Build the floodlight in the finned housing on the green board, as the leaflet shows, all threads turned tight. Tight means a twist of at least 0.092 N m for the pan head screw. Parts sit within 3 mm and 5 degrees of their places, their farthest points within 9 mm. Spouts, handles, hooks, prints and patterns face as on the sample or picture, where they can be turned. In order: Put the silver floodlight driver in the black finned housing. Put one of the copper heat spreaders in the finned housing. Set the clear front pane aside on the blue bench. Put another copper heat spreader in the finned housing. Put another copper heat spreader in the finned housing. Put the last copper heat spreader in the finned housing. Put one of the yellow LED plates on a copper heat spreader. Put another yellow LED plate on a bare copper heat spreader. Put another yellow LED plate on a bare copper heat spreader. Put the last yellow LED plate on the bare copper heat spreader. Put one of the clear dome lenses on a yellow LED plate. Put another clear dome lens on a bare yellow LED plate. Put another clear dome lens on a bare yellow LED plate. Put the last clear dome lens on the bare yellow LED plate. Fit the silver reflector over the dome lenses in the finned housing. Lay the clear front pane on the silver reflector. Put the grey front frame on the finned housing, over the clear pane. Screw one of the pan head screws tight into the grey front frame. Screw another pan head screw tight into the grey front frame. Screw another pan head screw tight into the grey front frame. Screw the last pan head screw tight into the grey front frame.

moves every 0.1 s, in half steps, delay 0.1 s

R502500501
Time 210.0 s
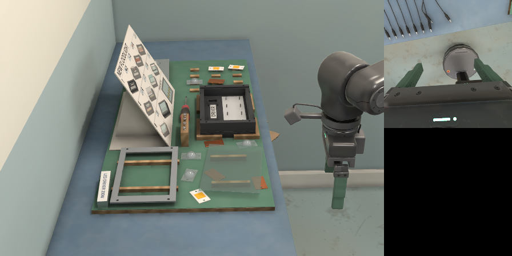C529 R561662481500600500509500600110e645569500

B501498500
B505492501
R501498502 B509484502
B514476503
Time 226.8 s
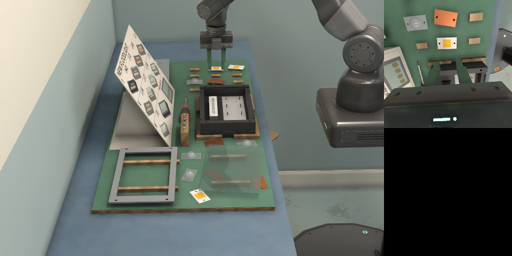C529 R511702726500600500600500500034e558574682

B496444500
B496451500
B496459500
B497469500
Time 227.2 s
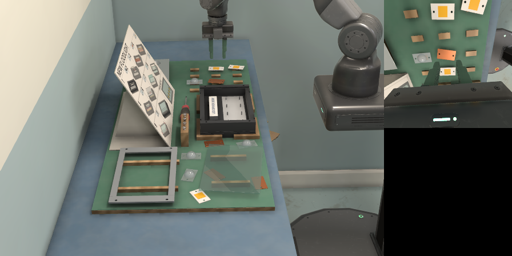C529 R513702750500600500600500500034e560574707

B498480500
B499491500
hold
hold
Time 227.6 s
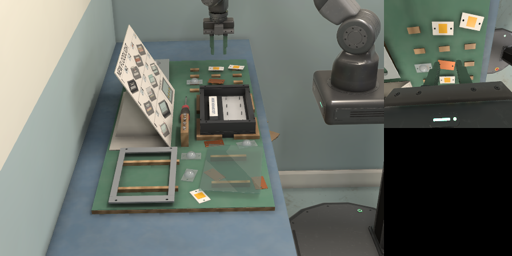C529 R514702757500600500600500500034e561574717

hold
hold
hold
hold
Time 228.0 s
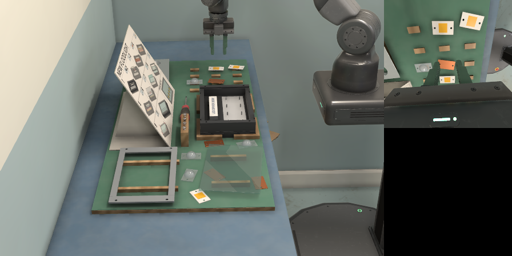C529 R514702757500600500600500500034e561574717

R501498496500494500500
R501500494500488500500
R500502490500474500500
R500506486500460500511
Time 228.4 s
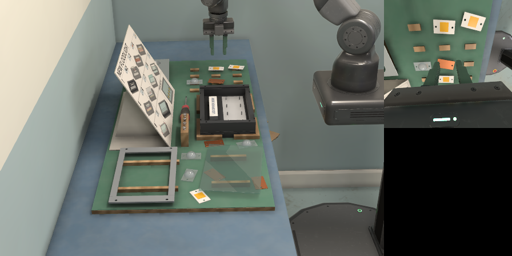C529 R514702756500600500600500507034e561574717

R499514482500444500500
R498520478500430500500
R495524474500420500500
R495526472500416500500
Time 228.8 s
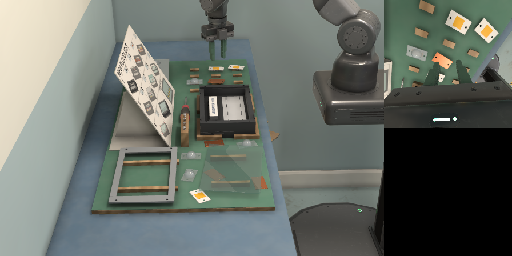C529 R513706753500600500586500551040e559575715

R497526474500418502500
R498524476500424500500
R499522480500438500500
R499518484500452500500
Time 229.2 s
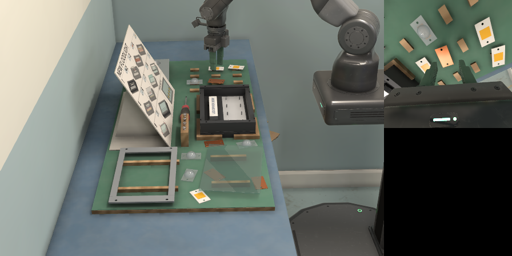C529 R512712747500600500542500591045e555578714

R500510490500470500500
R501506494500484500500
R501502496500492500500
hold
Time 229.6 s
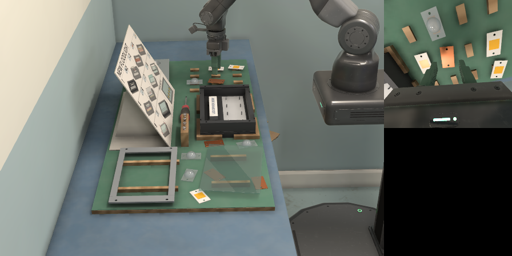C529 R512715745500600500522500597045e553580713

hold
hold
R500518500
R500538500
R500542500
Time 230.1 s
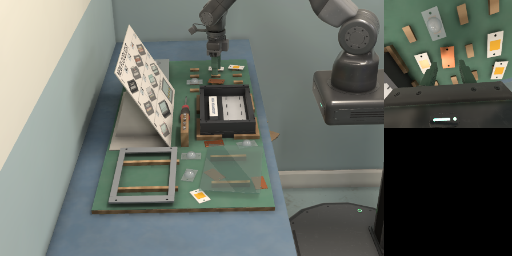C529 R511716745500600500522500598045e552581713

R502536498
R502522498
R502510498
R502502500
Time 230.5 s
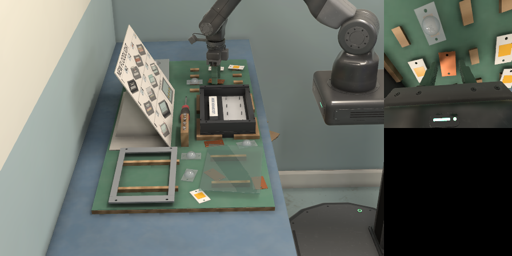C529 R511724745500600500522500598045e547586715

hold
R502500500500502500484
hold
R502498498
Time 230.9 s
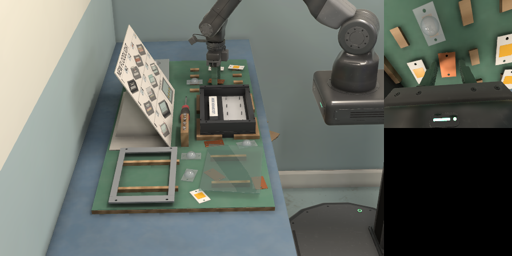C529 R511725746500600500523500597045e547586715

hold
hold
hold
R502498500500500502495
hold
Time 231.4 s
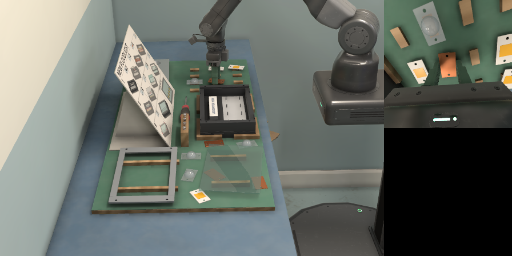C529 R511725745500600500523500597033e547586715

hold
hold
R502480498
R501458496
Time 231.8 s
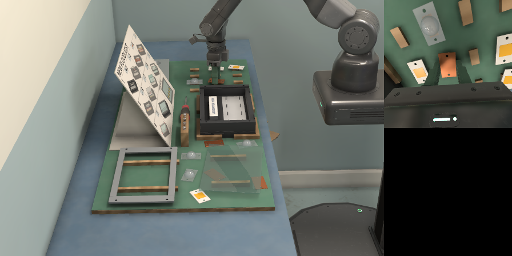C529 R511725746500600500523500597033e547586715

R504436487500498500500
R510428476500496500500
R514448455500494500500
R520476431500490500500
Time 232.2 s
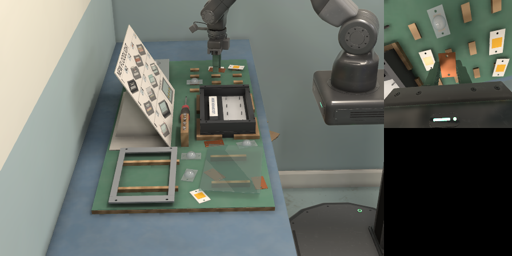C529 R512711742499600500521500598033e555578711

R526492408500488500500
R532496391500486500500
R534498382500484500500
R533500385498484500500
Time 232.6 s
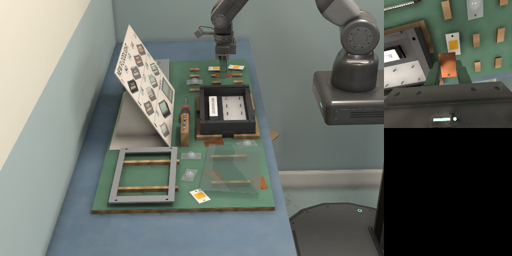C529 R518710721499600501511499599033e559572699

R529500401498486500500
R523500425498490500500
R515508449498494500500
R511518468500496500500
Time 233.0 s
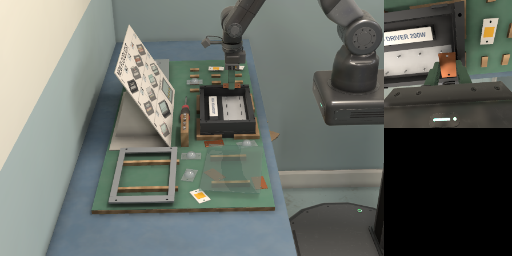C529 R524710701499600500502500600033e563569687

R505528485500498500500
R504532497
R502522502
hold
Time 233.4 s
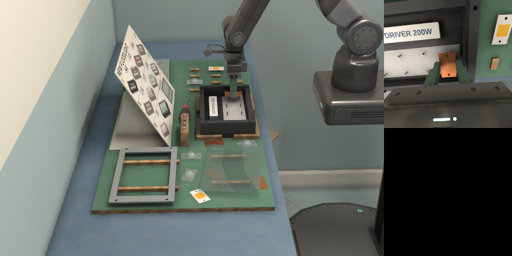C529 R525716698499600500500500600033e558572684

R502498500
hold
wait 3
R500500502
hold
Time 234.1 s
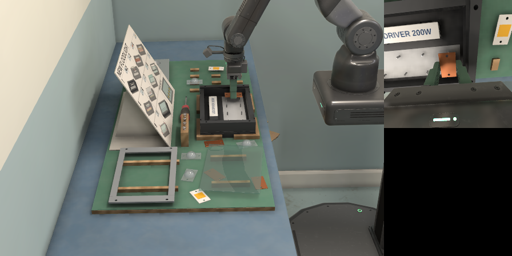C529 R524717698499600500500500600033e558572684

hold
hold
R502504502500500498500
R502510502499498496500
R500512502
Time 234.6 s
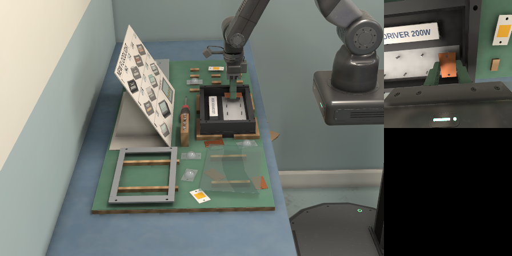C529 R524717698500600500500500600033e557573684

R500510500
R502512500
R502512500
hold
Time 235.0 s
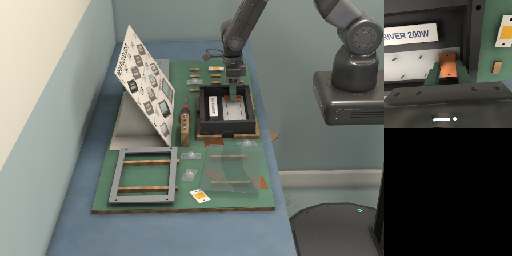C529 R524720698501600500500500600033e554575684

hold
R502500500500500500510
R502500500500500500507
hold
hold
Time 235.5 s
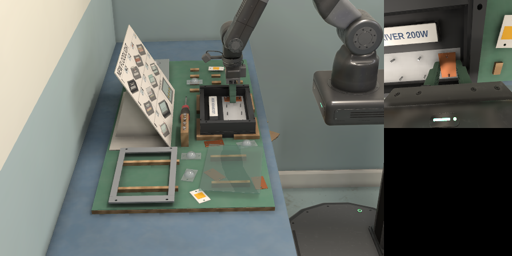C529 R524721698501600500500500600035e553576684

hold
hold
hold
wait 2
R502486502
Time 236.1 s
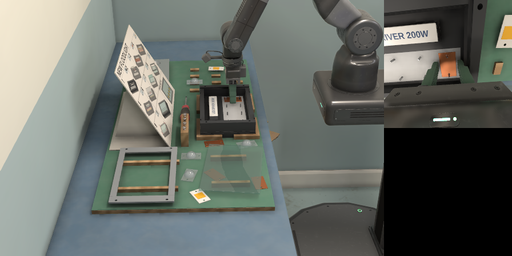C529 R524721698501600500500500600040e553576684

R502468502
R502448500
R503438493500502502503
R507450468498506513500
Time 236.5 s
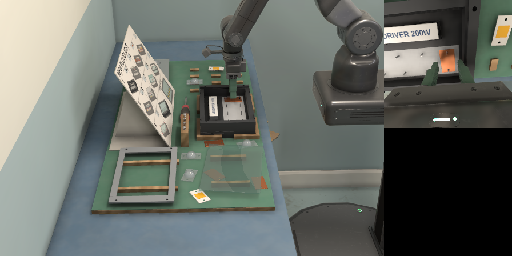C529 R524714699501600500500500600040e559571684

R510466439494510525506
R514474416490514534500
R517474402484516537503
R518474395478516536500
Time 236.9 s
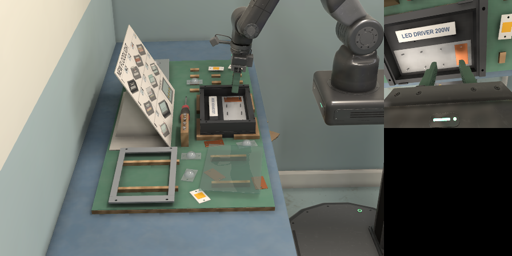C529 R526706687484599496507505600046e572563679

R517476398473514533503
R516484416476510525500
R514490430478506516500
R511490435478506512500
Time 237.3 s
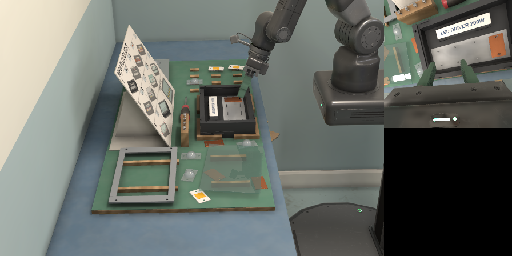C529 R529701666460590484514524596052e581560670

R514490430473508511504
R518492416466514512500
R521492401456522514503
R522494395451526511500
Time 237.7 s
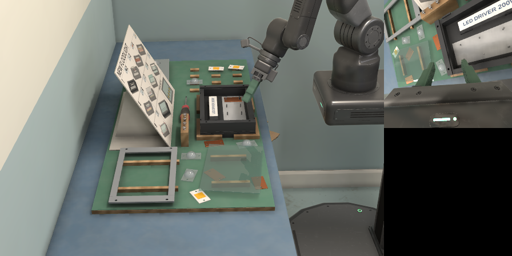C529 R532699650450581470518544588056e582562662

R524498394451524509503
R522502395450522507500
R522504395448520507503
R520506395447520509500
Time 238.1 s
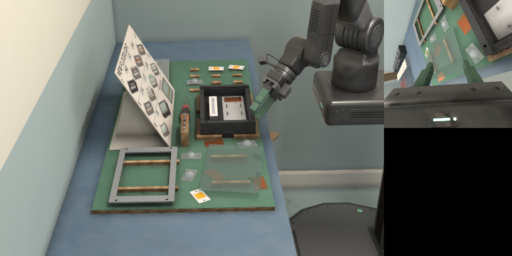C529 R537699626438563454528574562062e582570640

R522510397447518509504
R523512399443514510500
R522512407443512512500
R516510430453510510500
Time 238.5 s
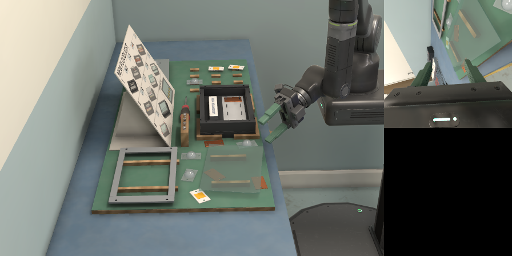C529 R542701603427537442529593522069e589590611

R510506456467506508500
R505502481
hold
hold
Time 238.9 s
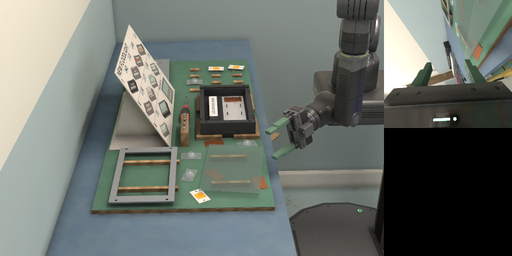C529 R544703591423517439524597497069e595604599

hold
hold
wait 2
R498500502498500500500
hold
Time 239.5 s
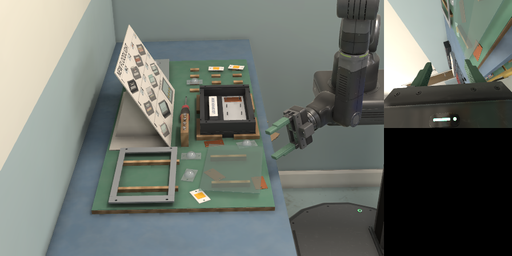C529 R544703591423517439524597497069e595604599

hold
hold
R497518505
R493538505
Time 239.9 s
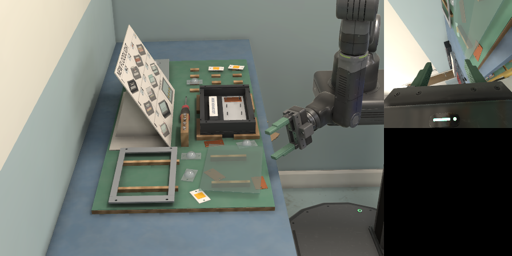C529 R544703592423517439524597496069e594604599

R489548504
R487548504502500500500
R485534505
R481516505
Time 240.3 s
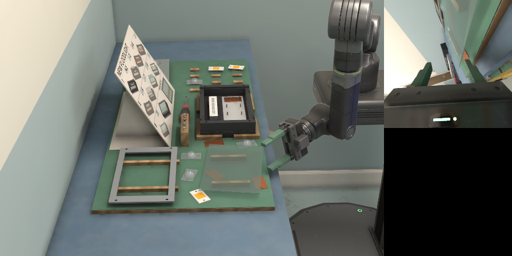C529 R541714592423517439524597497069e590616594

R479504506
R477502506
R476500504
R479498506
